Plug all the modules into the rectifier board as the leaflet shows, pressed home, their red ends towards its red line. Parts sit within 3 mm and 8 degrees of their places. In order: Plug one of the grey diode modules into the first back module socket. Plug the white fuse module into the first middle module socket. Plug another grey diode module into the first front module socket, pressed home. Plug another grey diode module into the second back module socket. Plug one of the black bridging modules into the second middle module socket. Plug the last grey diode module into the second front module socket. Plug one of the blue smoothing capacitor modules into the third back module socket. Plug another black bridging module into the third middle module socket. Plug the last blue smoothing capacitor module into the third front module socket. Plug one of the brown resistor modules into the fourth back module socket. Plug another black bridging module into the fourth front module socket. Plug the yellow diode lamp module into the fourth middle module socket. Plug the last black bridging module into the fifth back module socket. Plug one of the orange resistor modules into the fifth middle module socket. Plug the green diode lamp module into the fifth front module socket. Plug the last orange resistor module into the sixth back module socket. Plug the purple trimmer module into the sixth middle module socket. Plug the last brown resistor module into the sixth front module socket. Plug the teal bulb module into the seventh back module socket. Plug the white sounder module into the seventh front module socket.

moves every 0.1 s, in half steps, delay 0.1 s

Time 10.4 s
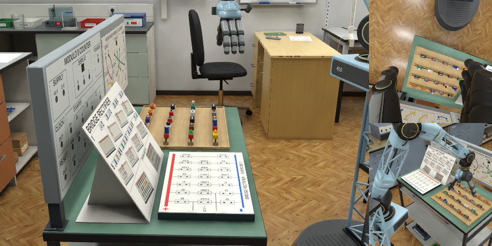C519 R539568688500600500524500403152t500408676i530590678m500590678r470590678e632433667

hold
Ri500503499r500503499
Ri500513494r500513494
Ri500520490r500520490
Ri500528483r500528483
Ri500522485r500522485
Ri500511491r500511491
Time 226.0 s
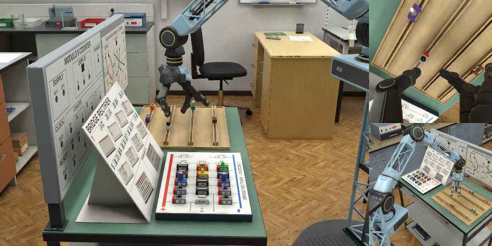C519 R486621642501600500587499549045t500464676i530624657m500533678r470622659e569484601

R454500606500536502500
R452500605500536502500
R454500608502534500500
R454500608502532500500
R454502606500532502500
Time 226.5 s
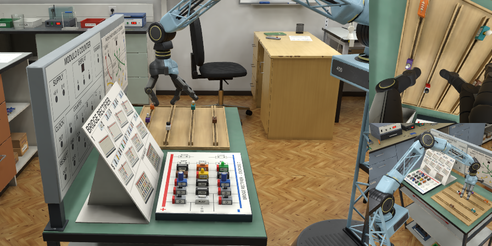C519 R473621670501600500598499519045t500464676i530624657m500533678r470622659e559496616

R454500608500530502500
R454502608500526502500
R455512600502520502500
R462524589502514502500
R475532559500508502500
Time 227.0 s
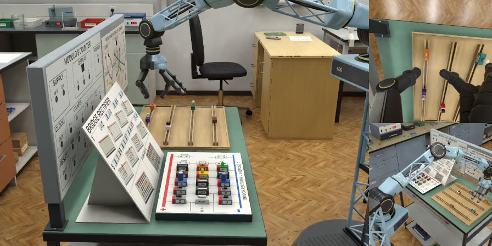C519 R462623696501600500600499497045t500464676i530624657m500533678r470622659e552512637

R489536526
R497524504
hold
hold
hold
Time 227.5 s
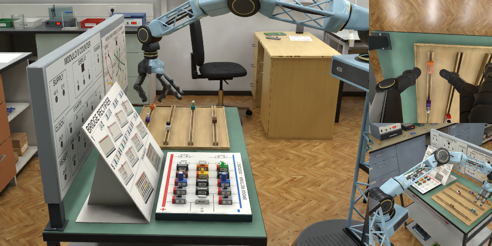C519 R460628700500600500600500496045t500464676i530624657m500533678r470622659e551517641

R500514500t500502500m500499500
R500526500502498500500t500505500m500495500
R502532500t500508500m500492500
R500526498t500511500m500489500
R500514500t500512500m500489500
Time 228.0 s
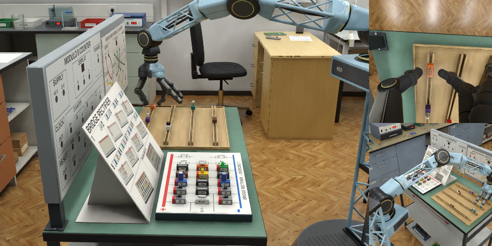C519 R460634700500600501600500497031t500471676i530624657m500526678r470622659e550520641

Rt500512500m500488500
Rt500504499m500494498r500502498
Rt500516494i500495504m500476490r500499500
Rt500528486i500493506m500459476r500496503
Rt500536479i500492506m500450465r500494505
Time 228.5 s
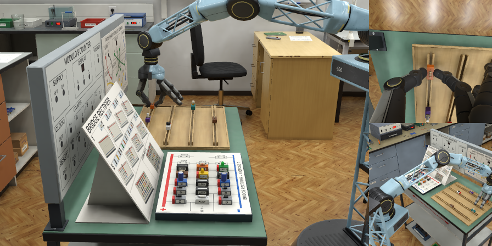C519 R460634700500600501600500497011t500481675i530620660m500516677r470618663e550521641

Rt500535480i500492506r500494504
Ri500492506m500450465r500495503
R500498500i500492505r500496503
R500482500i500492505
R503464494i500492505r500502499
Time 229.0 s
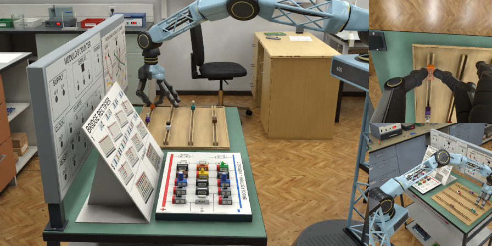C519 R460633700500600501600500497010t500482674i530608669m500516677r470607671e550520641

R510448469500496500500i500492505e509458463
R515444438500492500500i500492504
R520454410500484500500i500491504
R527470397500474498500
R530486392501468496500
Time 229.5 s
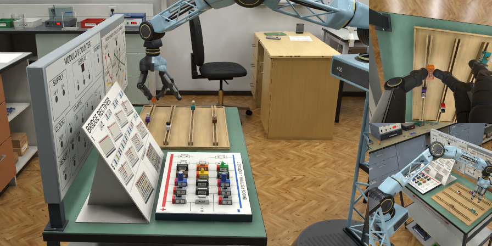C519 R465622683499600500600501508010t500482674i530596675m500516677r470608670e554505626

R526494389501466496500
R528498389500464498500
R528498391500462498500
R528500393500462498500
R525500397500462498500
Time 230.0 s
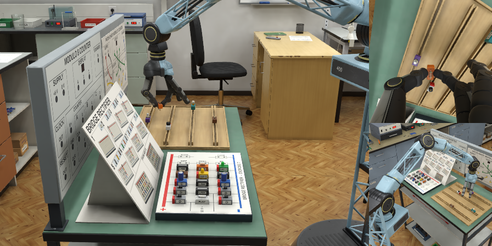C519 R472621654500600501592499540010t500482674i530595676m500516677r470608670e562494609

R524500401500462498500
R526500403500460498500
R526500403501462496500
R524500403500462498500
R524500403500462498500
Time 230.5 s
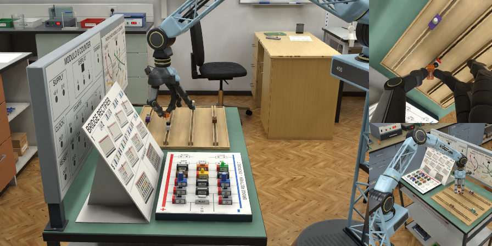C519 R479621628501600502572498570010t500482674i530595676m500516677r470608670e569487597

R526498403500462498500
R526500401502462498500e530486448
R524500399502462500500e532488449
R527500395500462500500
R527500395500462498500
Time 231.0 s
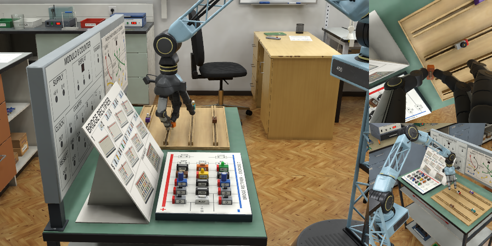C519 R485621602500600504543496590010t500482674i530595676m500516677r470608670e577483585

R528500393500462498500
R528502389500464500500
R528504389500466500500
R528508393502468500500
R527520397500474500500
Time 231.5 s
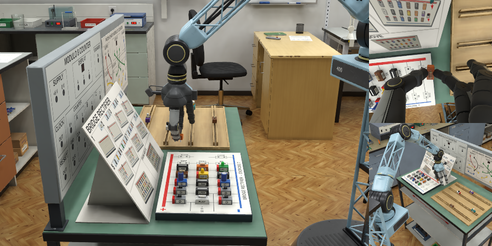C519 R493622574499600505512495599010t500482674i530595676m500516677r470608670e584482573

R525528409500482500500
R515536442
R507536473
R501524496
R500508502
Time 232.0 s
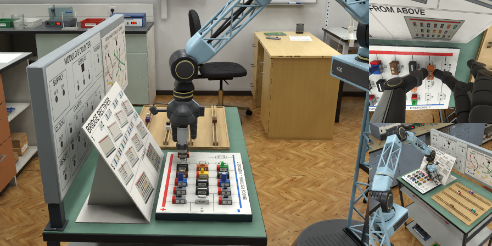C519 R496630560499600505504495600010t500482674i530595676m500516677r470608670e585487567

hold
hold
R498502502498498500500
R498504500496498501500
R498512500496500501500
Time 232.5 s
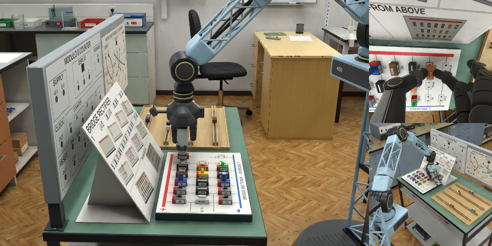C519 R496630560498600504503496600010t500482674i530595676m500516677r470608670e585487568

R500518500
R500524500
R500530500
R502538500
R502540500
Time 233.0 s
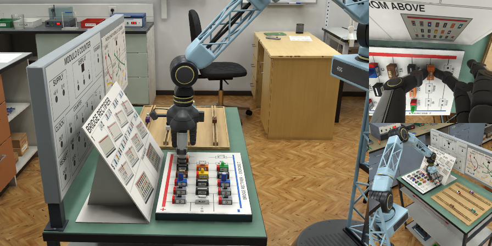C519 R496634560498600503504497600010t500483673i530595676m500516676r470608670e583489568

R500538500
R500532502
R501516504
R501502504
R501500504
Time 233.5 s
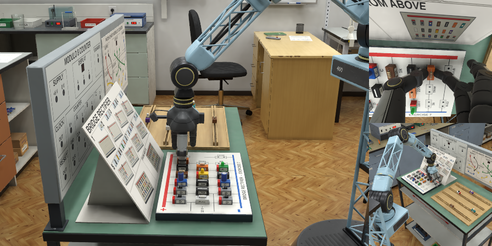C519 R496635560498600503504497600010t500483673i530595676m500516676r470608670e583489568

R502500502
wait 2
Rt500518492m500471486
R500498502t500501500m500499500
R501496504t500499500m500500501
R501494504m500501500
R499480504t500500499
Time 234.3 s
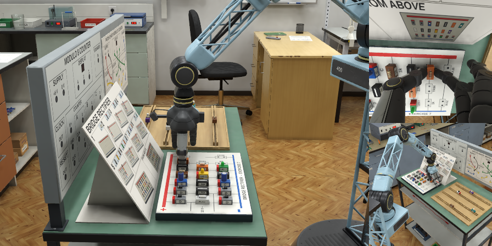C519 R496634560498600503504497600015t500479675i530595676m500518677r470608670e583489568

R497464508t500500499i500502499m500501499r500501499
R488448532500506500500t500497500i500504498m500505500r500502499
R479446559500514500500t500490501i500516492m500510501r500509493
R469458582498526500500t500486501i500520489m500513501r500511492
R465474591498534498500t500488501i500516490m500511501r500510492
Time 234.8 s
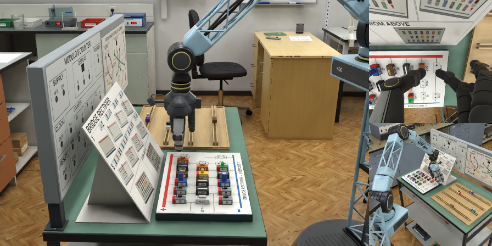C519 R492623571498600503514498599031t500472675i530609669m500526677r470615665e584482574

R466488587500538498500i500514490r500509493
R469494582500538500500t500496501i500510492r500505495
R472498578500538500500r500505496
R472500576500538500500i500502498r500505496
R473500572500538500500i500504497
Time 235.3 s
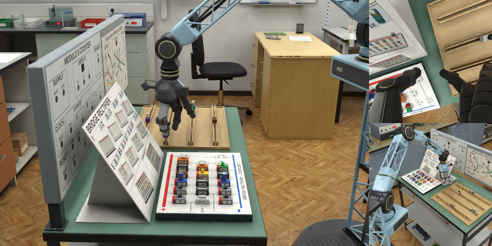C519 R484621593500600502547498588045t500465676i530621660m500533678r470621660e577485581

R473500568500538502500
R475498571500538502500i500503497
R473500570500538500500i500501499
R473500568500540500500
R476500567500540500500
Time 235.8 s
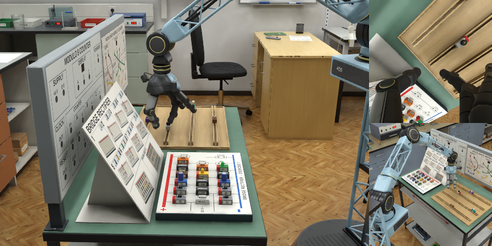C519 R477621611501600502575498566045t500464676i530625657m500533678r470625657e571489588

R475500569500538502500
R473500570500538502500
R473500570500538502500
R473500572500538502500
R475502573498538500500
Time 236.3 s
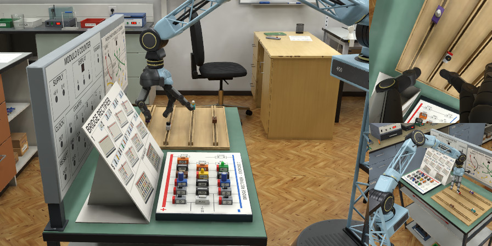C519 R470621629500600501593499536045t500464676i530625657m500533678r470625657e565495595

R470500578500538500500
R469502582500538502500
R468504586500536502500
R467510592500534502500
R466518587500528502500e470548552
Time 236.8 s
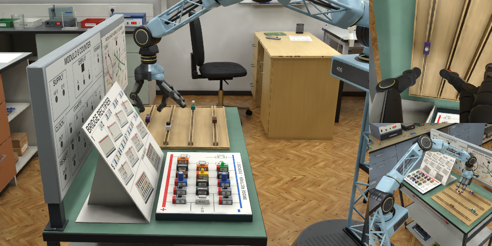C519 R461622651500600500600500503045t500464676i530625657m500533678r470625657e557504608

R477528559500516502500
R489530528
R499520506
hold
R500500500
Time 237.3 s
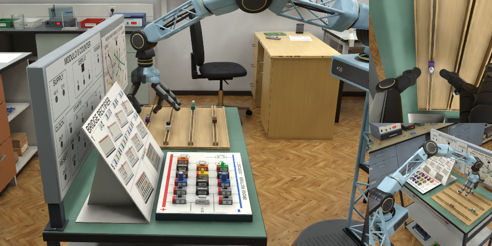C519 R458627659500600500600500496045t500464676i530625657m500533678r470625657e554511613

hold
R500502500t500502500m500498500
R502516498500498500500t500505500m500495500
R505528497500496498500t500509500m500492500
R505534497500496498500t500511500m500490500
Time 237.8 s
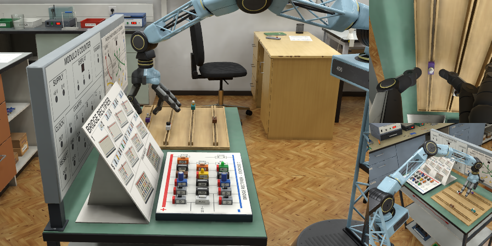C519 R459630659500600500600500497037t500468676i530625657m500529678r470625657e553513613

R502528498t500512500m500489500
R502516500t500512500m500488500
Rt500509497i500497502m500487495r500498502
Rt500501500i500500501m500499500r500500499
Rt500513495i500498502m500481492r500498501
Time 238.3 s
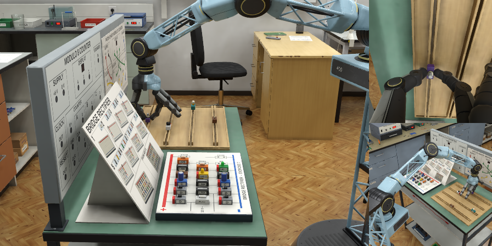C519 R459634659500600500600500498014t500480676i530623658m500517677r470624658e553515613

Rt500526488i500495504m500462480r500496504
Rt500537479i500492506m500448464r500494505
Ri500492506r500494505
Rt500535480i500492506m500450466r500492506
R500496500t500534481i500492505m500451467r500493505
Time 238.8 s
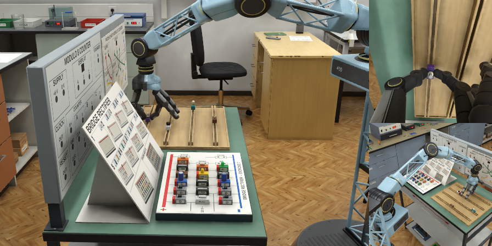C519 R459634658500600500600500498010t500482675i530614665m500516677r470614666e553515613

R500482500i500492505
R503464494i500492505m500450466r500499501
R516448470500494500500i500492505
R528442444500488500500i500492504r500501499
R541454420500476500500i500492504
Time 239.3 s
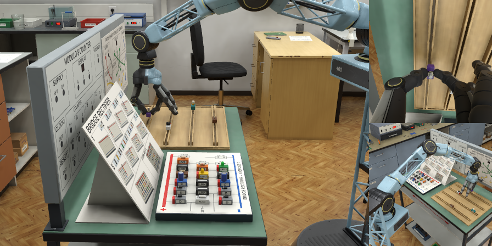C519 R462625653500600500600500502010t500482675i530602673m500516677r470608670e557506609

R547472411500466500500i500493504r500499500
R549488409500462498500r500497502
R546494415500462498500r500495503
R543498420500462498500
R540498424500460500500e532468457
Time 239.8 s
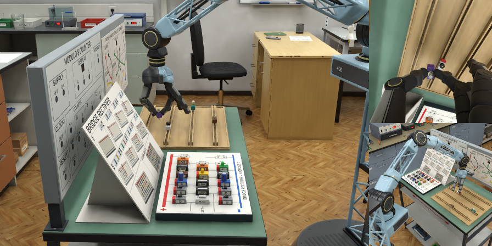C519 R474621630500600500594500535010t500482675i530595676m500516677r470603673e567492596

R540500428500460500500e531472461
R538500428500462500500e530472469
R537500430500462498500
R535498431500462498500
R537500431500462498500
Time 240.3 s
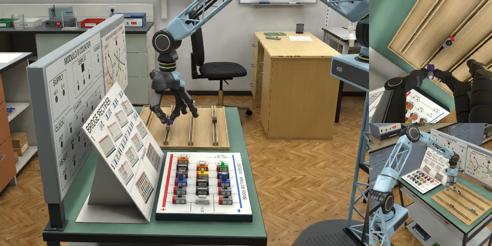C519 R484621611499600501576500565010t500482675i530595676m500516677r470603673e575484587

R537500431500462500500
R539500430500462500500
R537500430500462500500
R538498428498460500500
R538500428498460500500
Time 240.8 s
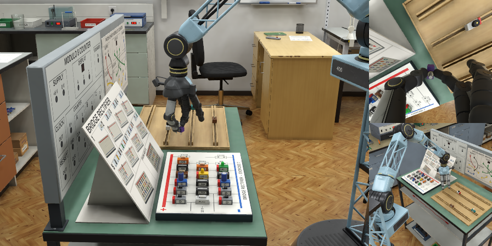C519 R494621593499600500548500588010t500482675i530595676m500516677r470603673e582478582

R542500426500462498500
R543502420500462500500
R544504414500462500500
R546506413500462500500
R547518411500468500500
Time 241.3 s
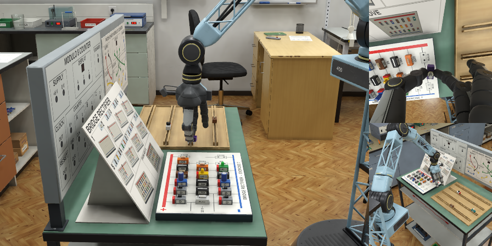C519 R505622572499600500514500599010t500482675i530595676m500516677r470603673e590474575

R546528417498476500500
R530536445498486500500
R512536478
R503526494
R500508500500500500500
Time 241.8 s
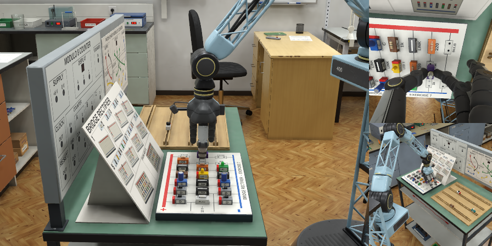C519 R511630559499600499503501600010t500482675i530595676m500516677r470602673e591477570

hold
hold
R500504500
R502506500502500500500
R502510500
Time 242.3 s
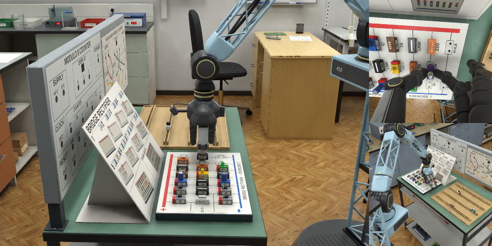C519 R512630559499600500502500600010t500482675i530595676m500516677r470602673e591477569

R500516500
R500526500
R502532502
R502534502
R502540500t500534481m500449465r500499500
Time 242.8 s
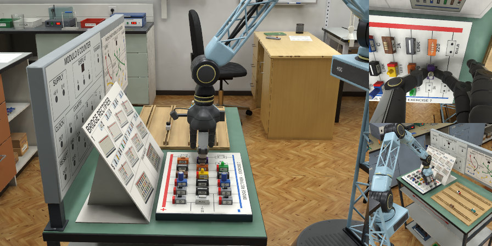C519 R511634559498600500502500600010t500483674i530595676m500516676r470602673e589480568

R502534502
R502532502r500498501
R502516502r500496502
R504502503
R502500502
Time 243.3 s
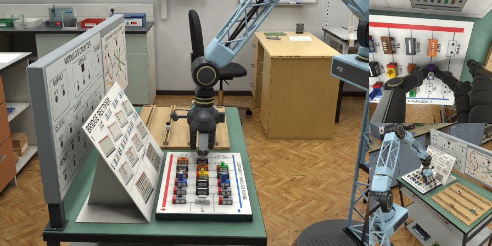C519 R511634559498600501502499600010t500483674i530595676m500516676r470598675e590480568

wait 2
R502500502t500518492m500471486
R502498502t500501500m500499500
R501498504t500499500m500500501
R501494504m500500499
R501480504t500500499m500500499
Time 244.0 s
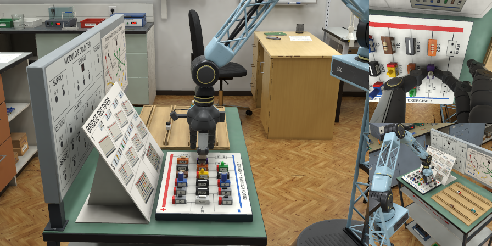C519 R512634559498600500502500600015t500480675i530595676m500518678r470598675e590479568

R501460506m500501499
R504436521500498500500t500497499i500502499m500505500r500502499
R507424542500492498500t500491500i500515492m500509501r500514492
R510438569500480498500t500487501i500522487m500512501r500520488
R513462588500468498500t500488501i500522486m500511501r500520486
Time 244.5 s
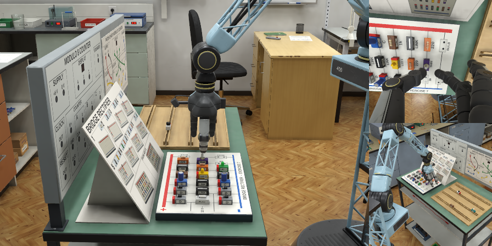C519 R513620566498600500498500600025t500475674i530603672m500524677r470605671e595468576

R514484592500462498500i500514490m500508501
R513494586500460500500t500495501i500509493r500508493
R514500582500460498500
R510500577500460498500i500503497r500504497
R511500573500460498500i500503497
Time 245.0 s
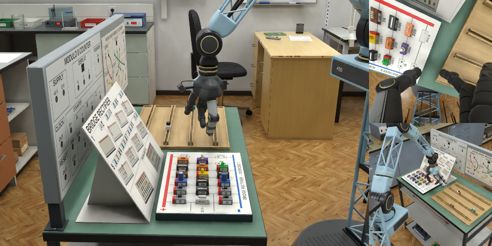C519 R516617588499600500464500593044t500465676i530622660m500533678r470623658e592460593

R511500571500462500500
R512500569500462500500i500504496
R512500569500462498500
R510498569500460498500i500505496
R512500569500460498500
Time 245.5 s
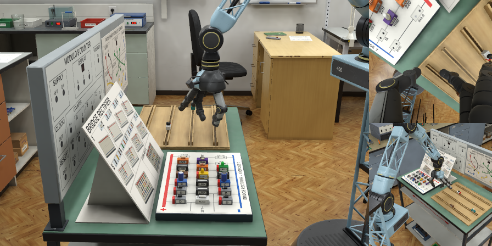C519 R519617607499600500433500574045t500465676i530621660m500533678r470625657e590456608

R512500569500462500500i500503497
R510500571500462500500
R510500571500462500500
R511500573500462498500
R513500575500462498500
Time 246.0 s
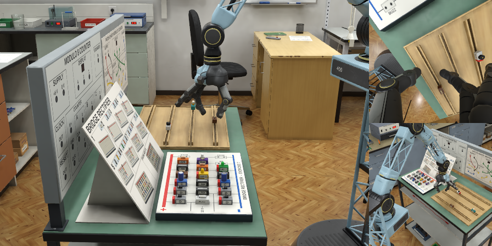C519 R521617625499600500411499546045t500465676i530625657m500533678r470625657e589454624

R512500577500460500500
R513502584500460500500
R515506588500462500500
R515524588500470500500
R512542581500478498500
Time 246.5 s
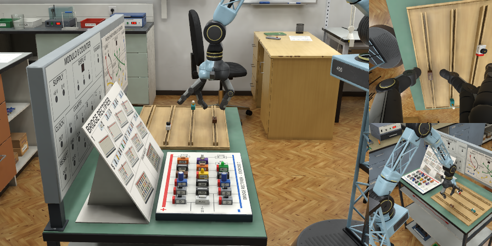C519 R525618647499600500401499512045t500465676i530625656m500533678r470625657e589454641

R507550550500488498500
R502544521
R502526502
hold
hold
